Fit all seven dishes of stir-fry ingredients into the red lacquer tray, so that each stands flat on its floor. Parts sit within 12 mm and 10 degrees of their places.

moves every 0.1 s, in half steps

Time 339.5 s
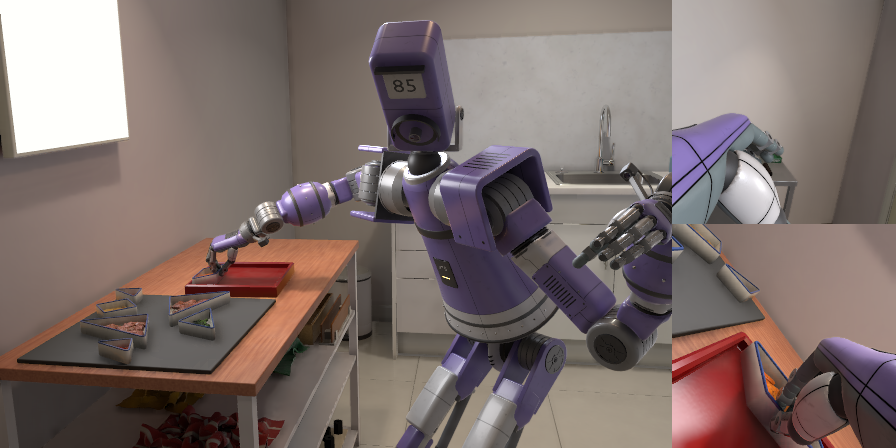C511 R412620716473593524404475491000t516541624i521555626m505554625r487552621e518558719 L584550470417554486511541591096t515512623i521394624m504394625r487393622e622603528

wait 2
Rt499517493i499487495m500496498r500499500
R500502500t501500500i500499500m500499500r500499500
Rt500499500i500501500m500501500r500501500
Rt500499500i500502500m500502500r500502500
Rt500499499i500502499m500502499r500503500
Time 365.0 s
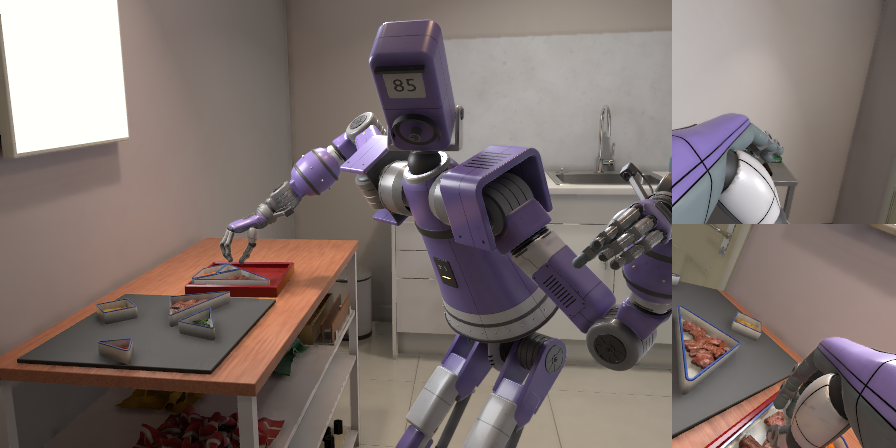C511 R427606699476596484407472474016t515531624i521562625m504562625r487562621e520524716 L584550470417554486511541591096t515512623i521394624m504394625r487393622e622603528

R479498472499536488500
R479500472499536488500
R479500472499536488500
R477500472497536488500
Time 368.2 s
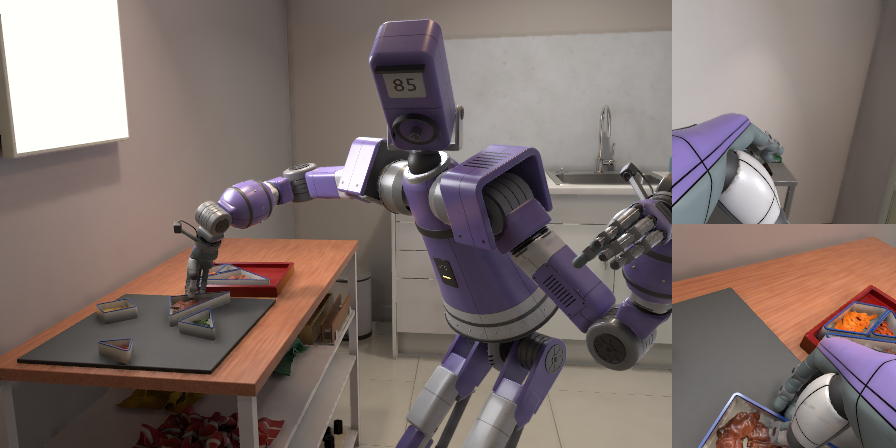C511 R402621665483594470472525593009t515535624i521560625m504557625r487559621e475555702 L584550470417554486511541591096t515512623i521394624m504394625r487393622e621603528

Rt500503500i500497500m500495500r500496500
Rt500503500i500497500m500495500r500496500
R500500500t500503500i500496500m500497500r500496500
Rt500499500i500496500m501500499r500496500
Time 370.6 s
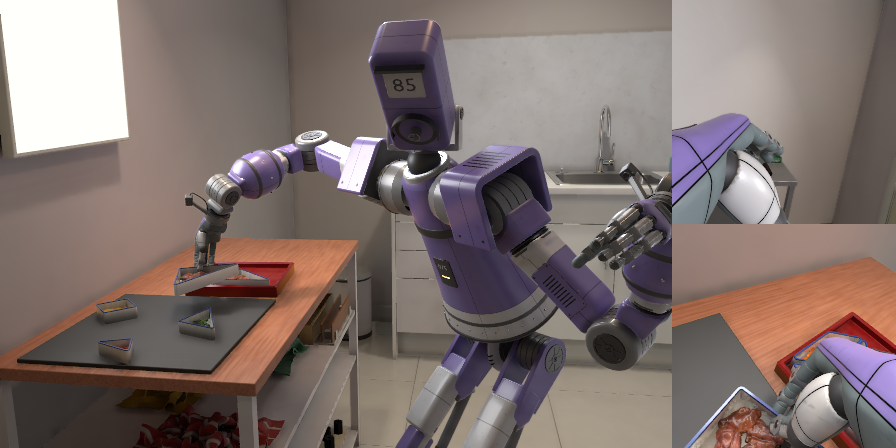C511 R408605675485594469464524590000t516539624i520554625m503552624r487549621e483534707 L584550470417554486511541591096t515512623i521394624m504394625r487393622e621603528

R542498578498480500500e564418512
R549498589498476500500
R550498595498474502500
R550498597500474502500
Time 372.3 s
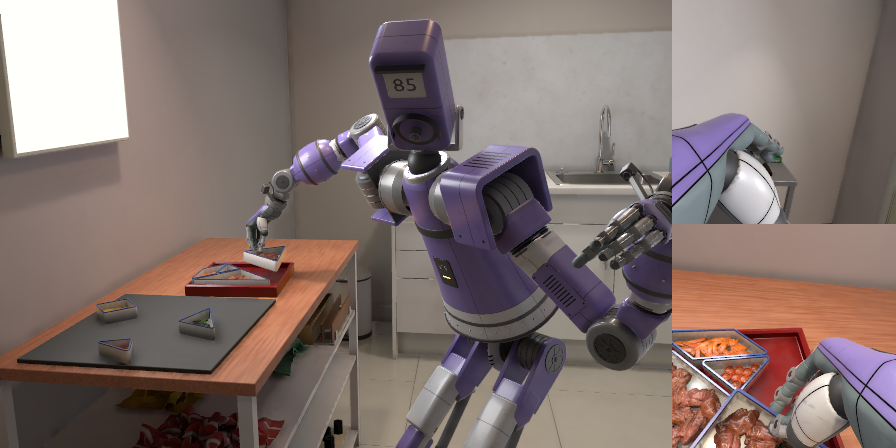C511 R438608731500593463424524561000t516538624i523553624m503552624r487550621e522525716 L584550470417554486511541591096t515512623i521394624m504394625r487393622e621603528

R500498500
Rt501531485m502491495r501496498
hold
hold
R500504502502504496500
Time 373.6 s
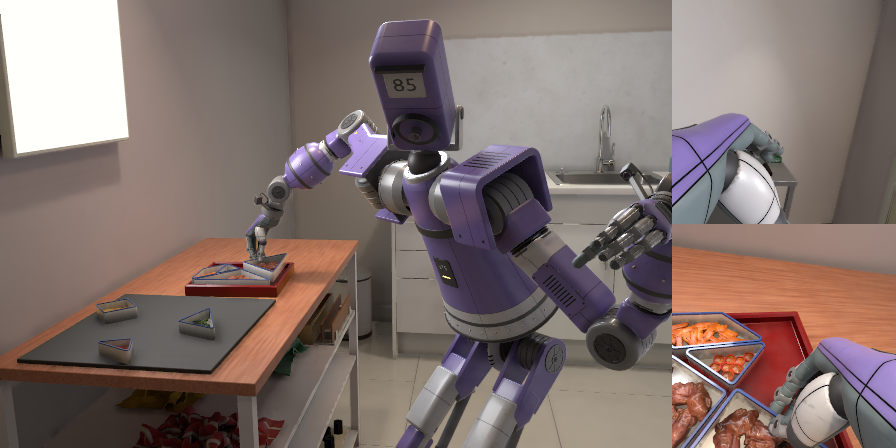C511 R438616732504594467431527568000t516538624i523552624m505552624r487550621e514523715 L584550470417554486511541591096t515512623i521394624m504394625r487393622e621603528

R502518496500500500500
R499516494
R499514494
R502508496
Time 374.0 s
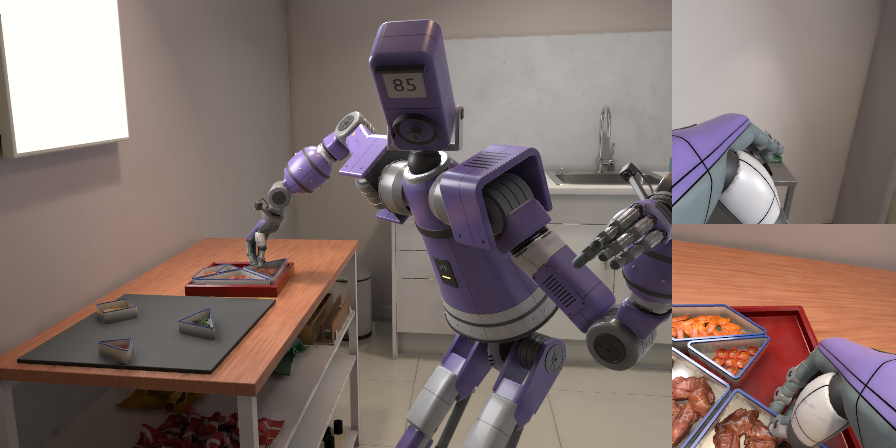C511 R438619731504594467431527568000t516538624i523552624m505552624r487550621e512524715 L584550470417554486511541591096t515512623i521394624m504394625r487393622e621603528

hold
hold
R500500500
R500500500500500500500t500524490i497487494m500494497
R500500500t500508497i499496498m500498499r500499499
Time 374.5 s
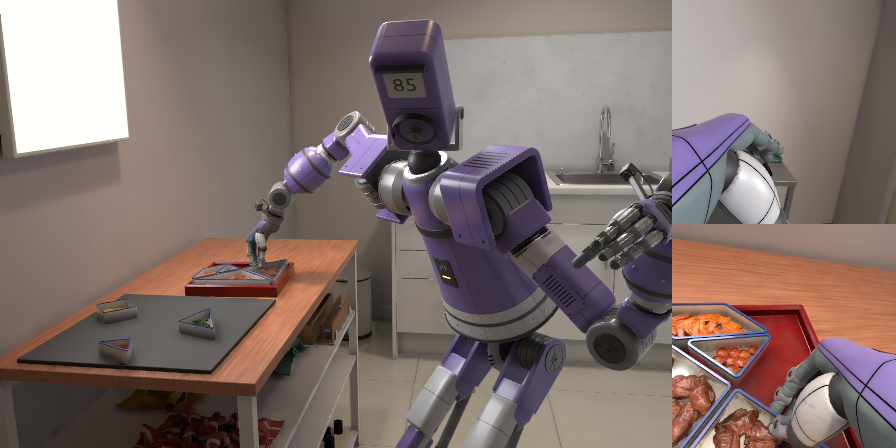C511 R438620731504594467431526568000t516538624i523552624m505552624r487550621e512524715 L584550470417554486511541591096t515512623i521394624m504394625r487393622e621603528

R500500500t500499500i500501500m500501500r500501500
Rt500499500i501501500r500502500
Rt500499500i501502500m500502500r500502500
Rt500499500i500502500m500503500r500503500
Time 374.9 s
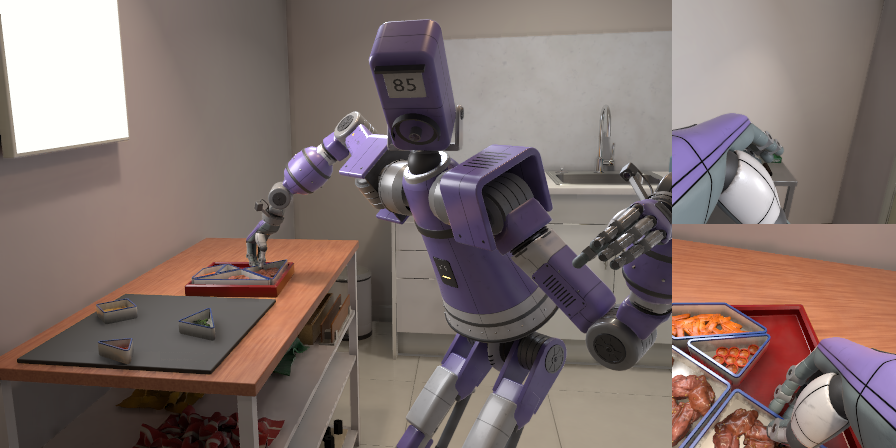C511 R438620731504594467431526568004t516535624i524555625m505554624r487552621e512524715 L584550470417554486511541591096t515512623i521394624m504394625r487393622e621603528

Rt500496499i500505500m500506500r500507500
Rt499496500i499506501m500506501r500509500
Ri498505501m499505501r500508500
Rm499503501
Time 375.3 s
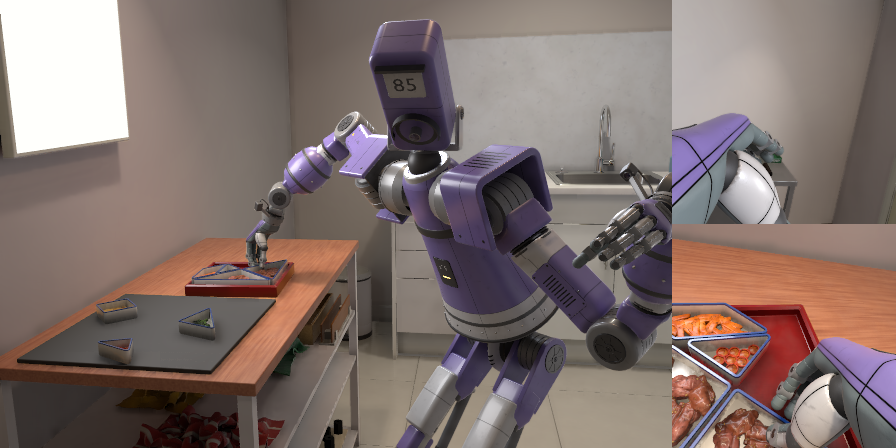C511 R438620731504594467431526568015t515531624i522561625m505561625r487562621e512524715 L584550470417554486511541591096t515512623i521394624m504394625r487393622e621603528

hold
Ri499501500
Rm500501500
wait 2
R500478500
R498456498
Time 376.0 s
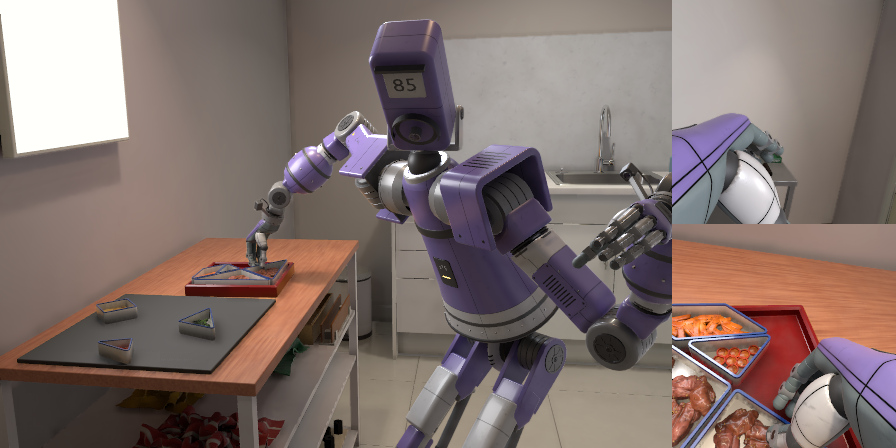C511 R438618731504594467431527568016t515531624i521562625m504562625r487563621e513523715 L584550470417554486511541591096t515512623i521394624m504394625r487393622e621603528

R491442487504494500500e520480496
R479442472506488501500
R459458454512478503500
R443480435516470502500
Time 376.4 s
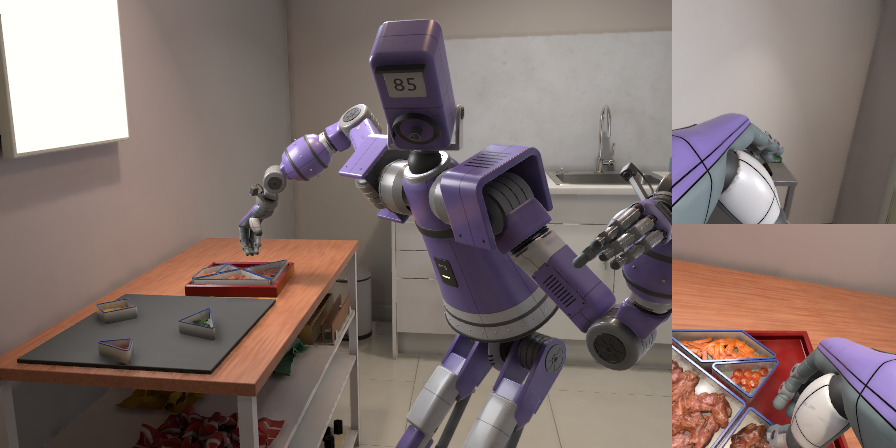C511 R433607725506596473425522562016t515531624i521562625m504562625r487563621e514518713 L584550470417554486511541591096t515512623i521394624m504394625r487393622e621603528

R438494426517468504500
R440498428517468506500
R440500430515466509500
R440500428515466509500
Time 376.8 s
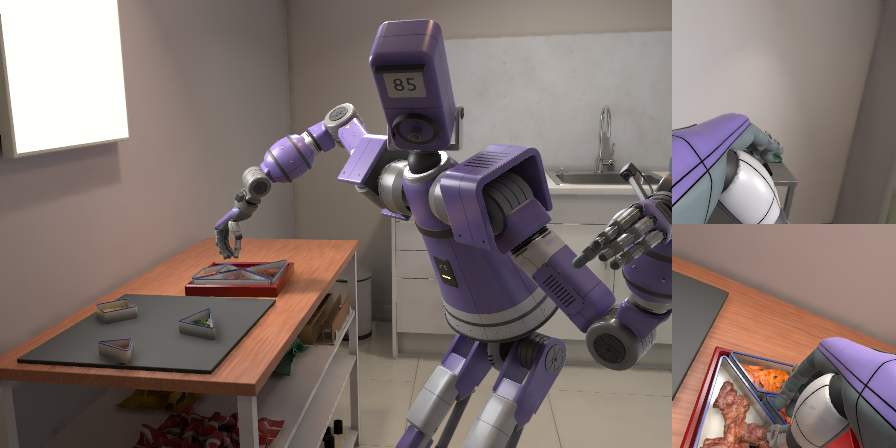C511 R420606710507599488411512543016t515531624i521562625m504562625r487563621e504519711 L584550470417554486511541591096t515512623i521394624m504394625r487393622e621603528

R442500430515466509500
R442500430513466511500
R443500432513466513500
R445500433513468513500
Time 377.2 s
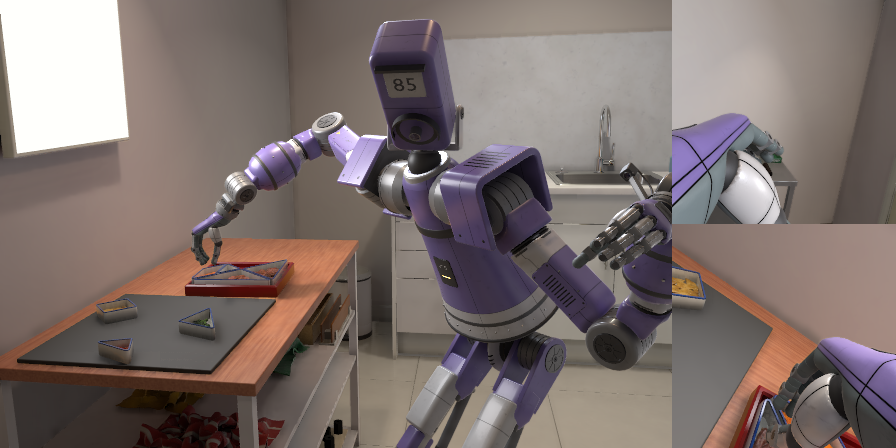C511 R407606694501600500402501519016t515531624i521562625m504562625r487563621e495524710 L584550470417554486511541591096t515512623i521394624m504394625r487393622e621603528

R447502435511468513500
R445500435509466513500
R445500433510466515500
R447502435510466515500
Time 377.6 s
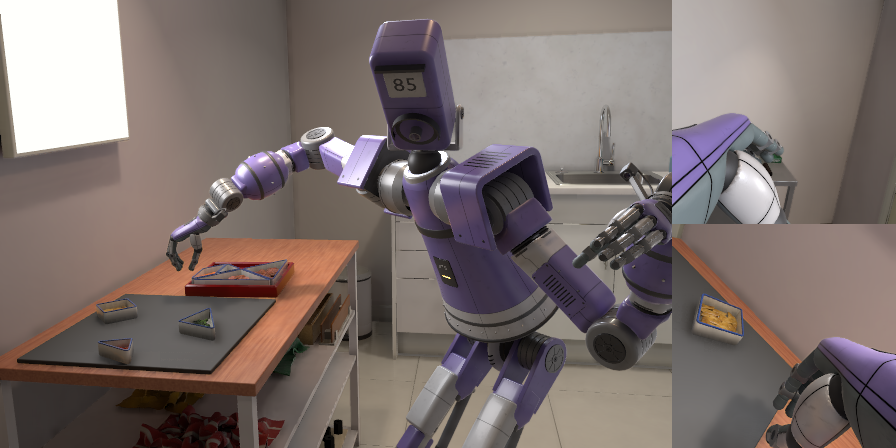C511 R394606680490599508401491494016t515531624i521562625m504562625r487563621e487534709 L584550470417554486511541591096t515512623i521394624m504394625r487393622e621603528

R447502437508466515500
R447504437506466516500
R447508437506466517500
R447514437506466517500
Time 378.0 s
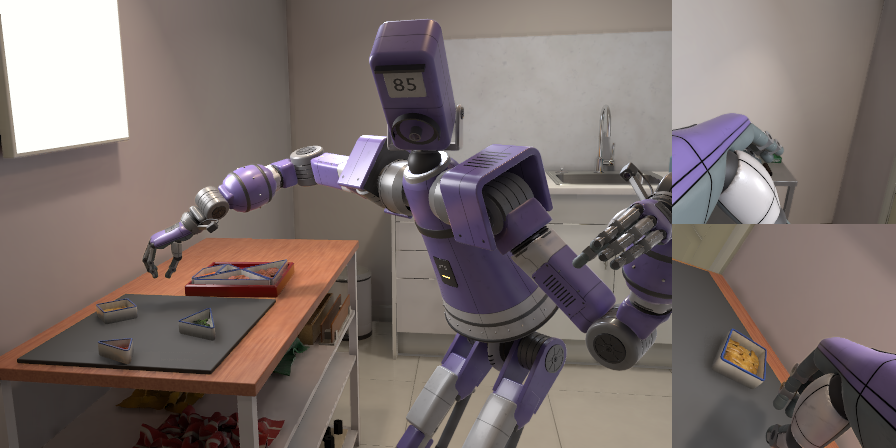C511 R383607668478597509406482471016t515531624i521562625m504562625r487563621e479546705 L584550470417554486511541591096t515512623i521394624m504394625r487393622e621603528

R447518439504466516500
R448520441504466516500
R457518452502472516500
R468516461501478512500
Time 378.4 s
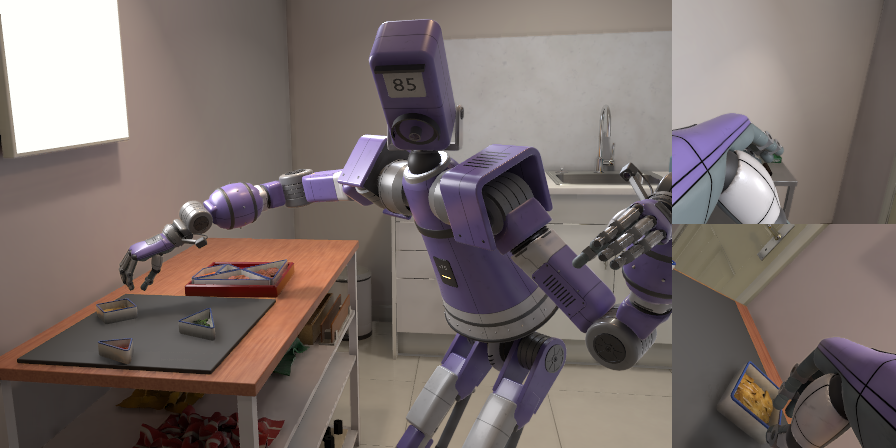C511 R371611653464593504421472446016t515531624i521562625m504563625r487563621e472559698 L584550470417554486511541591096t515512623i521394624m504394625r487393622e621603528

R484508482501488506500
hold
R500500500
hold
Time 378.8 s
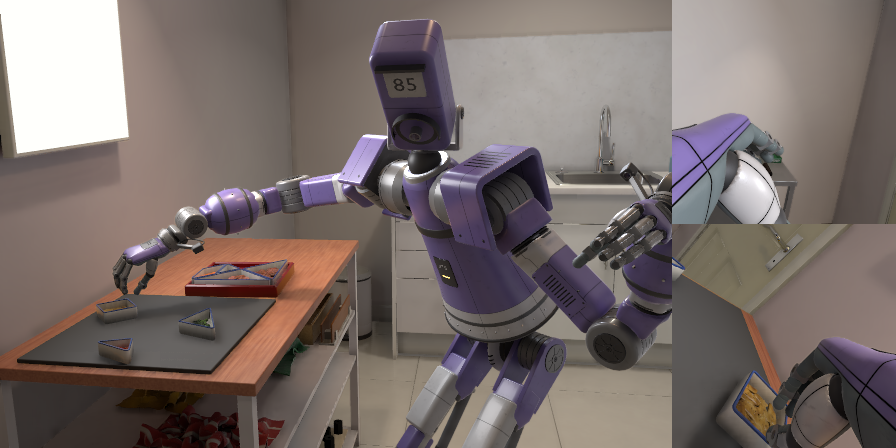C511 R368612651461592502425470441016t515531624i521562625m504563625r487563621e470562696 L584550470417554486511541591096t515512623i521394624m504394625r487393622e621603528

R500504500
R500514502
R500526502e496502496
R500532500
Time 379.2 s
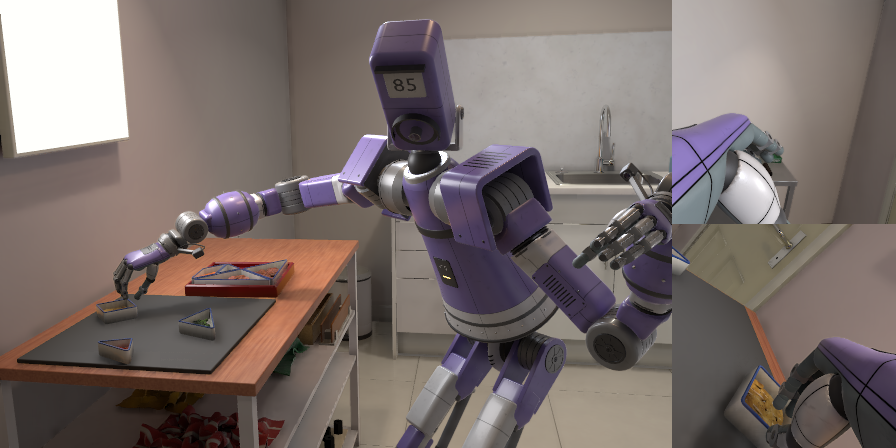C511 R368616651462592502425470442016t515531624i521562625m504563625r487563621e470562696 L584550470417554486511541591096t515512623i521394624m504394625r487393622e621603528

R500528500t500503500i500497500m500497500r500498500
R502526500t500505500i500495500m500495500r500496500
R500520500t500505500i500495500m500495500
R500512500t500505500i500494500m500495500r500496500
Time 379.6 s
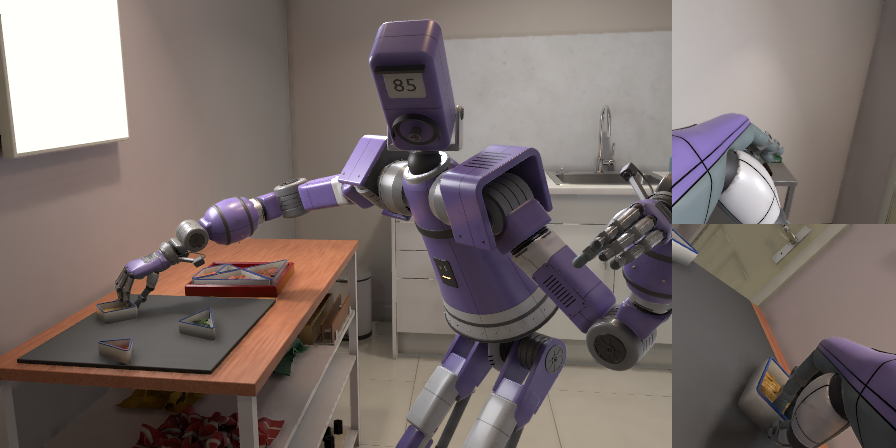C511 R368621651462592502425470442007t515535624i521557626m504558625r487559621e469564695 L584550470417554486511541591096t515512623i521394624m504394625r487393622e621603528

R500504500t500504500i500494500m500495500r500496500
Rt500504500i500494500m500495500r500496500
Rt500501499i500498499m500499499r500495500
Rt501514495i499492496m500497498r500493500
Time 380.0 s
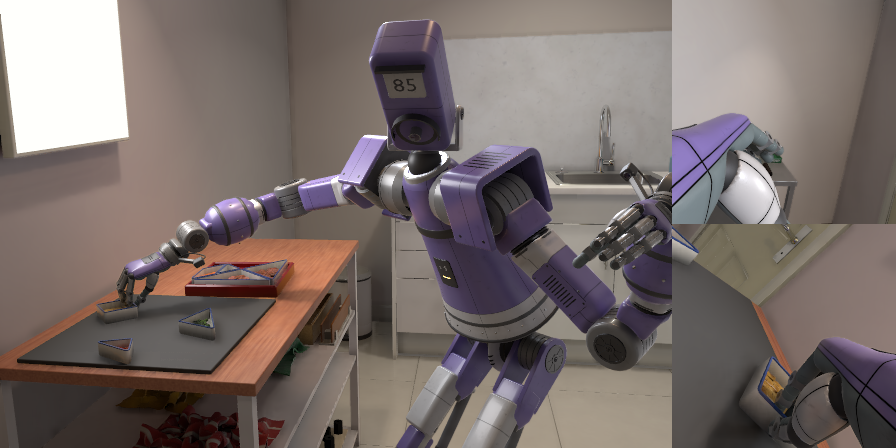C511 R368621651461592502425470442002t515537625i521554626m504554626r487555621e469565695 L584550470417554486511541591096t515512623i521394624m504394625r487393622e622603528

Rt503526488i499486493m500494496
Rt504534482i499481490m501491495r501495498
Rt504532483i499480490r502494497
R500496500
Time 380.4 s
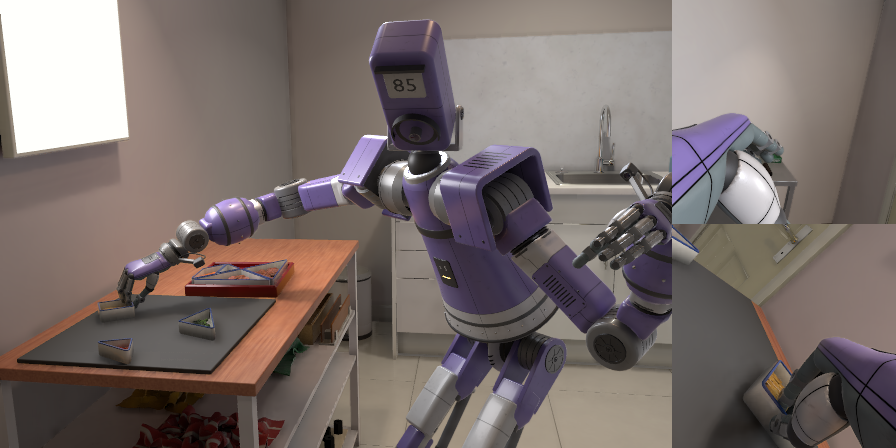C511 R368621651462592502425470441000t516541623i519555625m505553624r488550621e469565695 L584550470417554486511541591096t515512623i521394624m504394625r487393622e622603528

R500478500t503530485i500478490r501497499
R500454500i500477489
R502438504
R507434509
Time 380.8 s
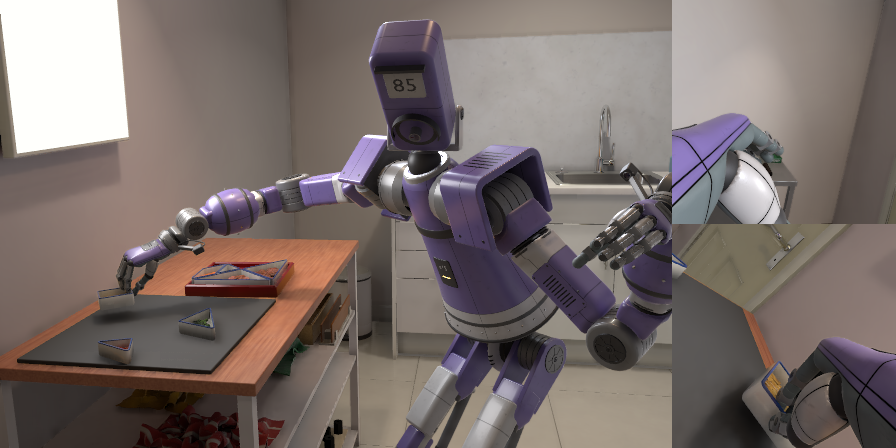C511 R369611651461592502425470442000t517541623i521555626m505553624r488550621e470561697 L584550470417554486511541591096t515512623i521394624m504394625r487393622e622603528

R516448520
R523470528500498500500
R516486520
R505496506500500500500
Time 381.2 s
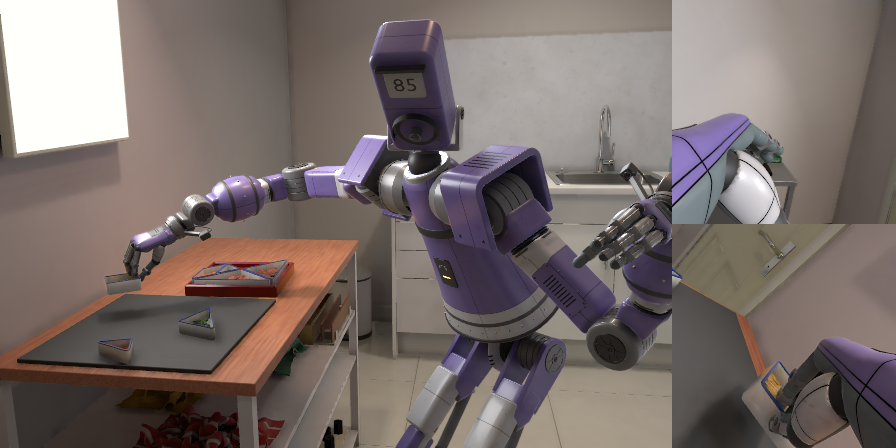C511 R372605656461592502425470441000t517541623i521555626m505553624r488550621e474554701 L584550470417554486511541591096t515512623i521394624m504394625r487393622e622603528

hold
hold
R507500509
R516500522500498500500
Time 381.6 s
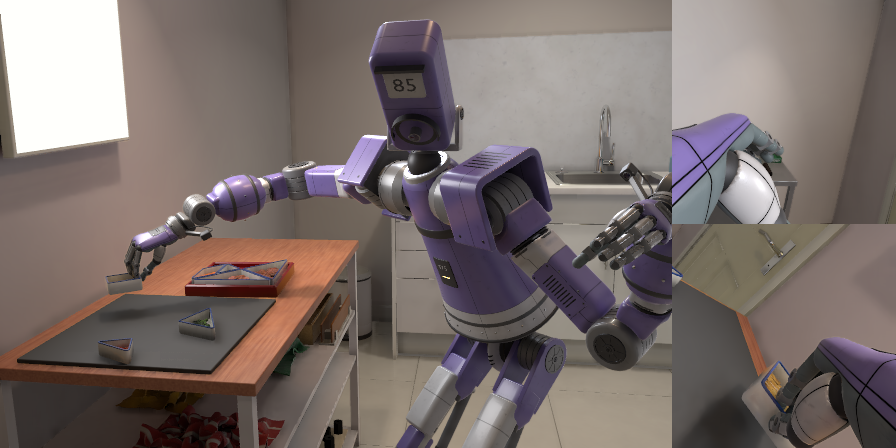C511 R373605657461592502425470441000t517541623i521555626m505553624r488550621e474553702 L584550470417554486511541591096t515512623i521394624m504394625r487393622e622603528

R530500541500496500500
R544500560500494502500
R554498573500494502500t501530485r500496498e547444531
R554498579500494500500
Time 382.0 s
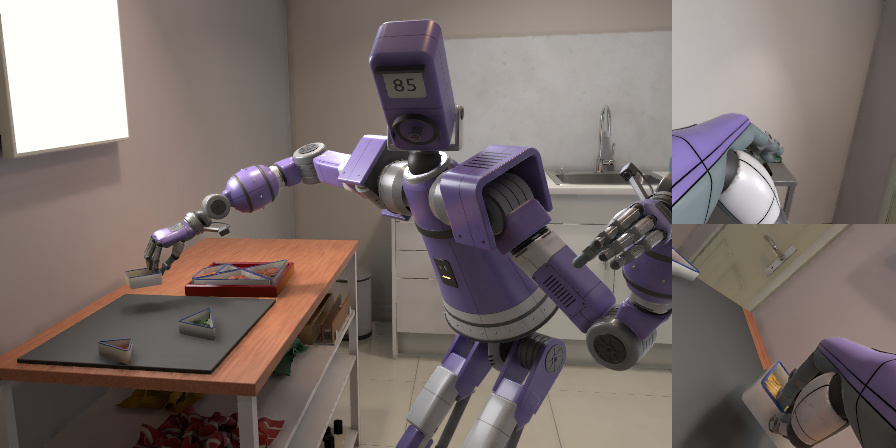C511 R383605671461592501428470438000t517540623i521555626m505553624r488550621e482543707 L584550470417554486511541591096t515512623i521394624m504394625r487393622e622603528

R557498583500494500500
R559500582502494502500
R561500582502492502500
R563502584500492500500e571530529
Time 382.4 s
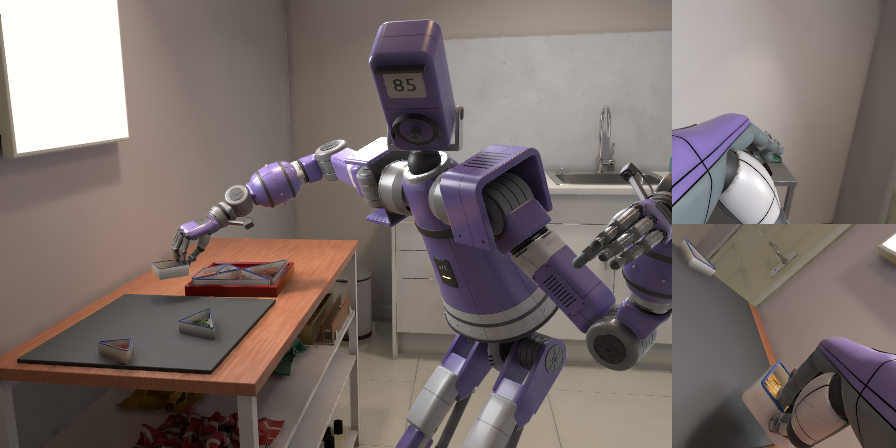C511 R396605689459591500431469434000t517540623i521555626m505553624r487550621e497542715 L584550470417554486511541591096t515512623i521394624m504394625r487393622e621603528

R561502580500492500500e569536523
R561500582500492500500e566536517
R559500582500494500500e560536512
R561500582502494500500e555534508
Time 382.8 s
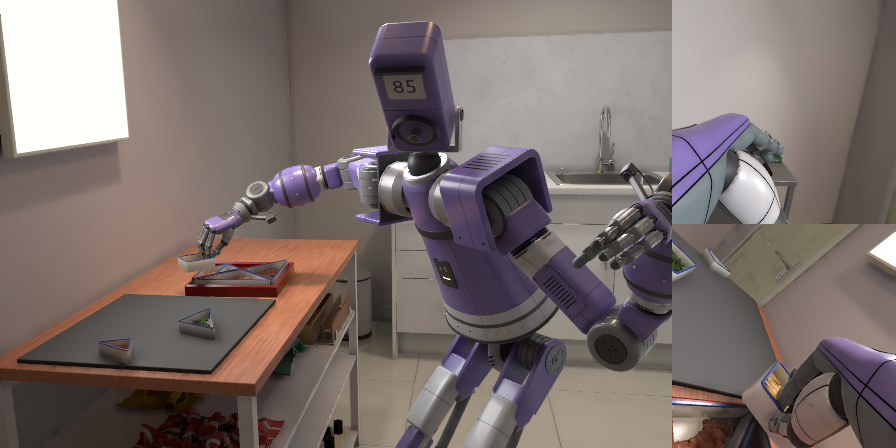C511 R410605707459591498435469431000t517540623i521555626m505553624r487550621e512550719 L584550470417554486511541591096t515512623i521394624m504394625r487393622e622603528

R561500584502492502500t500530485m499493497e547532505
R559500584500492502500e538534500 Le498502502
R561502584500494500500e532528499
R561504582500494500500e522522498
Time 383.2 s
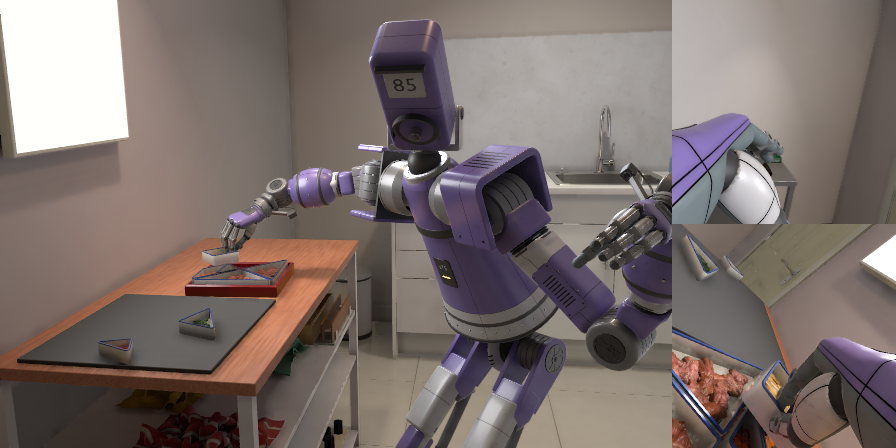C511 R423605725458591496439469427000t516540624i521555626m504553625r487550621e521557719 L584550470417554486511541591096t515512623i521394624m504394625r487393622e621603528

R559506584500494502500e510528497
R557508581502494502500e498524498
R549512569502494500500e490516497
R537510550
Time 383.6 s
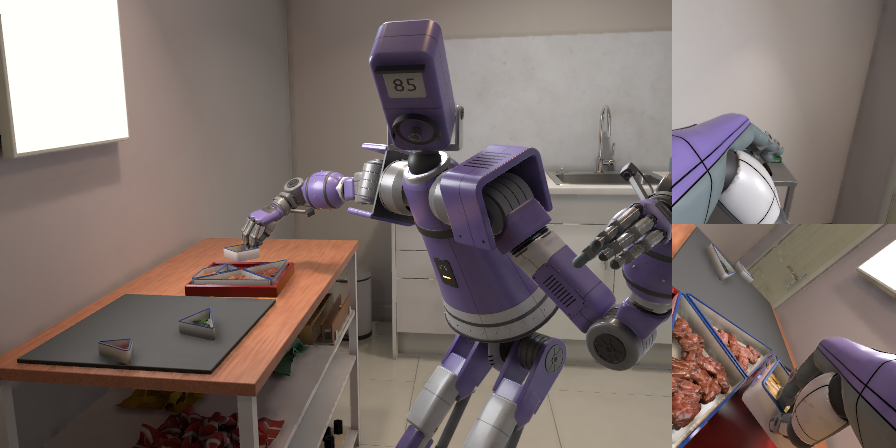C511 R435608741457590494443468424000t516540624i521555626m503553625r487550621e522562718 L584550470417554486511541591096t515512623i521394624m504394625r487393622e621603528

R519506528
R505500510
hold
hold
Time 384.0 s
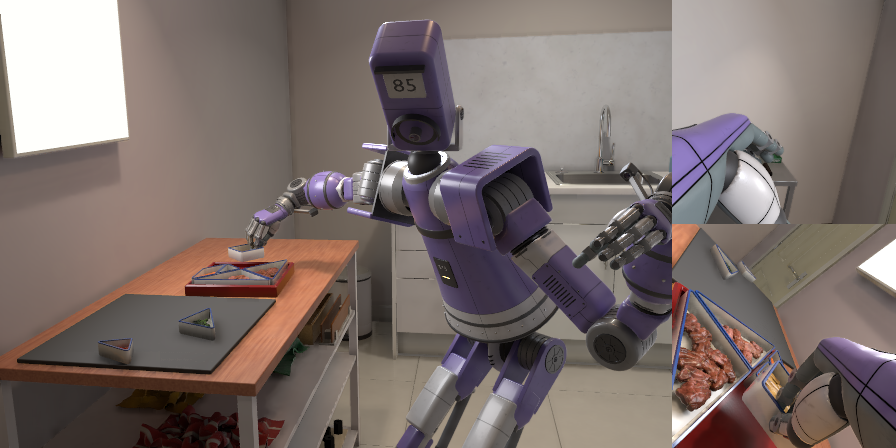C511 R437608744458590494443469424000t516540624i521555626m503553625r487550621e521562718 L584550470417554486511541591096t515512623i521394624m504394625r487393622e621603528

R500512500
R502524500502502502500t499529485
R502524500
R502520498
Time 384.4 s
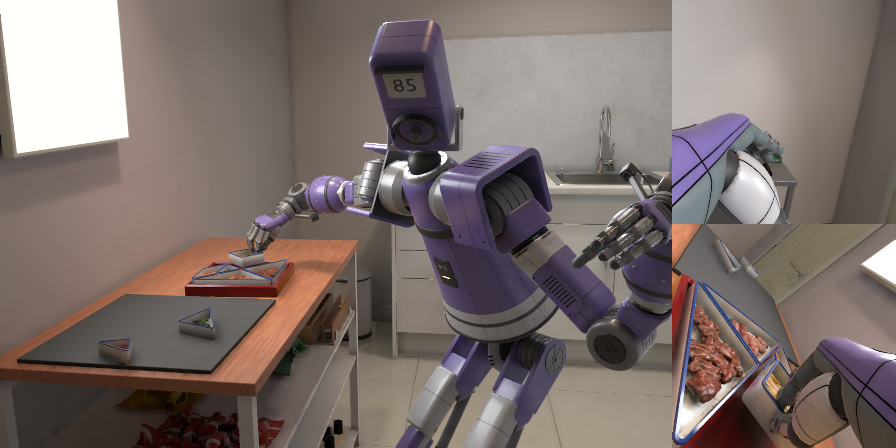C511 R437612744457590496443469424000t516540624i521555626m503553625r487550621e521564718 L584550470417554486511541591096t515512623i521394624m504394625r487393622e621603528

R502518498
R500518496
R500520496
R502520498
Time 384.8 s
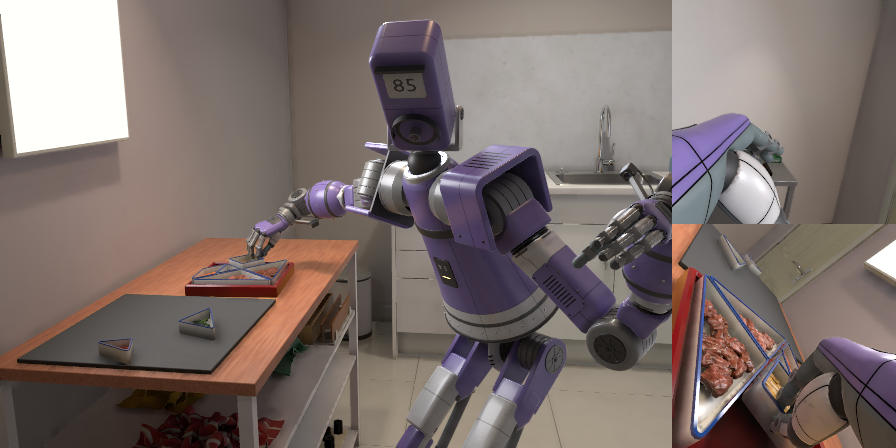C511 R437616743457590496443469424000t516540624i521555626m503553625r487550621e521566718 L584550470417554486511541591096t515512623i521394624m504394625r487393622e621603528

R502518498
R502516498
R502510498
hold
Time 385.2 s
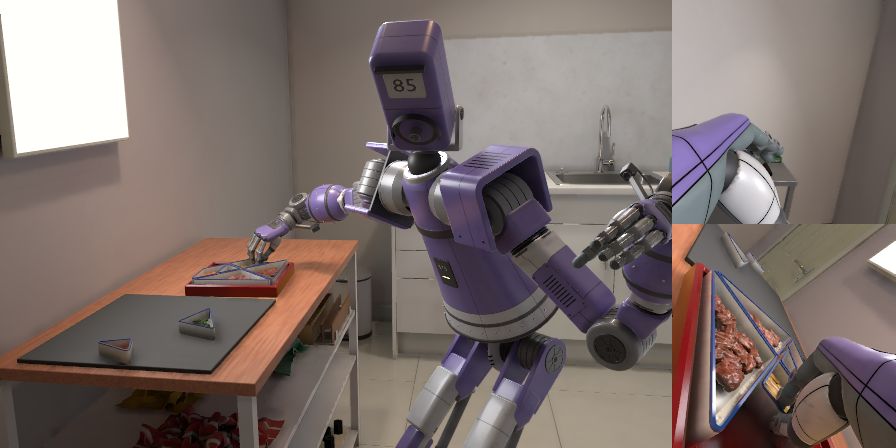C511 R437620743457590496443469424000t516540624i521555626m503553625r487550621e521568717 L584550470417554486511541591096t515512623i521394624m504394625r487393622e621603528

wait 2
Rt499515494i499488495m501496498r501498499
Rt500499500i500499500m500499500r500499500
R500500500i500501500m500501500r500501500
Rt500499500i500502500m500502500r500502500
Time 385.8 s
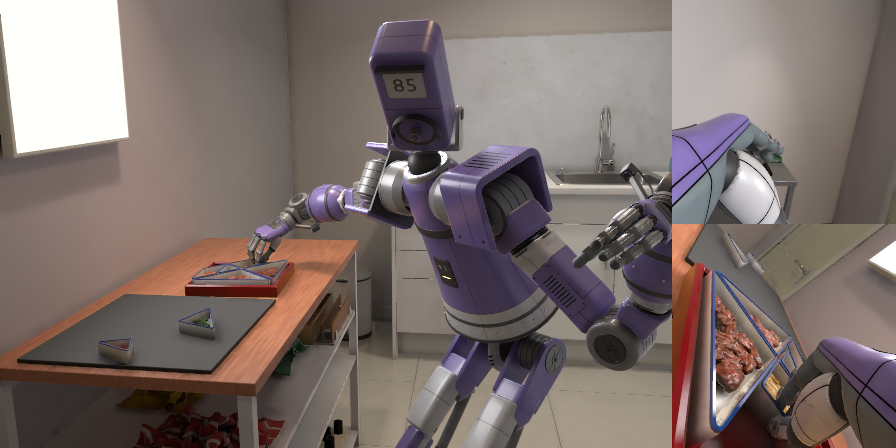C511 R437620743457590496443469424002t516538624i521556626m504554625r487551621e521568717 L584550470417554486511541591096t515512623i521394624m504394625r487393622e621603528

Rt500499500i500502500m500503500r500503500
Rt500498500i500503500m500503500r500503500
Rt499493500i500506499m500507500r500508500
Rt499494500i500505499r500509500
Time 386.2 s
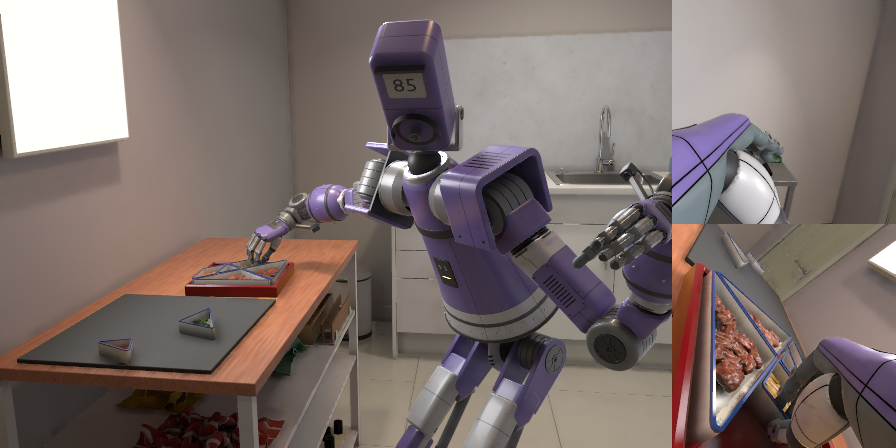C511 R437620743457590496443469424011t516534624i521561625m504560625r487557621e521568717 L584550470417554486511541591096t515512623i521394624m504394625r487393622e621603528

Rt499496500r500508501
Ri500501500
hold
hold
R500480500
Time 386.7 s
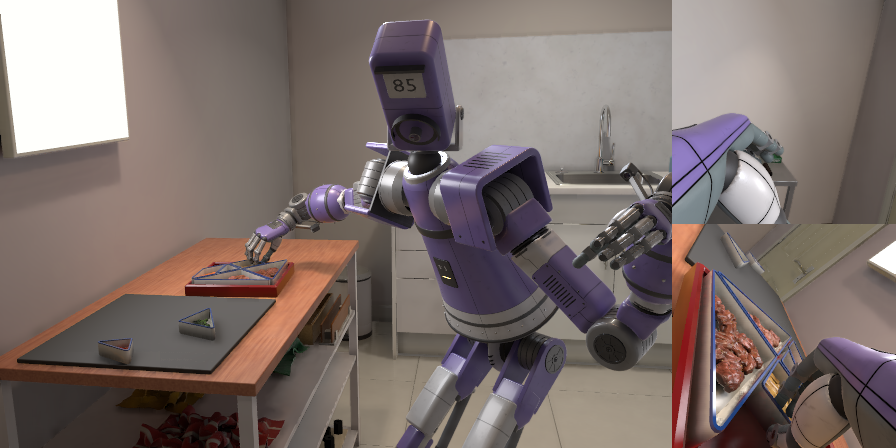C511 R437620743457590496443469424016t515531624i521563625m504563625r487563622e521568717 L584550470417554486511541591096t515512623i521394624m504394625r487393622e621603528

R498456498
R494444484500500498500
R489444469
R480458442500498496500e523468506
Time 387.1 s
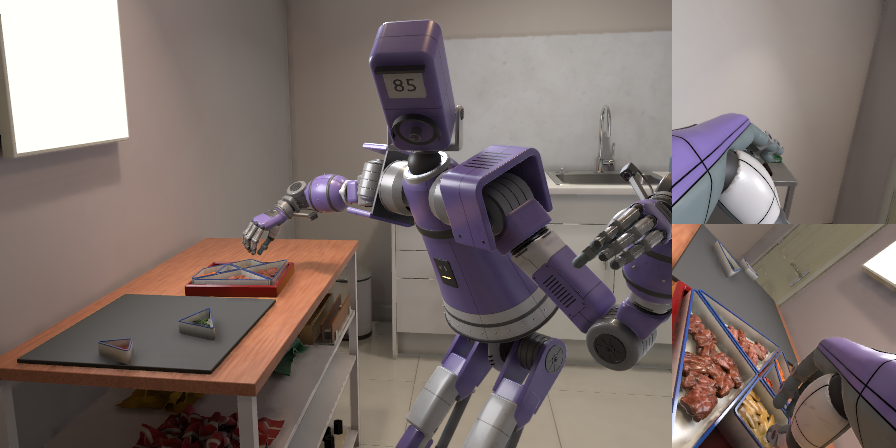C511 R436609739458591496442470424016t515531624i521563625m504563625r487563622e525563718 L584550470417554486511541591096t515512623i521394624m504394625r487393622e621603528

R472478418501498494500
R466492405501500494500
R463496397499498492500
R466498401499498492500
